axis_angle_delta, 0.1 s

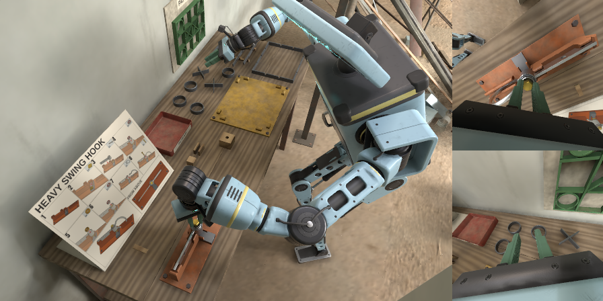R 514 -440 168, 81 -7 -58, -8 -100 0, 30. L 627 285 102, -1 0 -100, 96 27 -1, 18. Base. Camera 604 755 1001, -9 -63 -77, -99 14 1

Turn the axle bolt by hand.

right position: 0.0 0.0 0.0
left position: 0.0 0.0 0.3; gripper: 0.0
base: 0.0 0.0 0.0
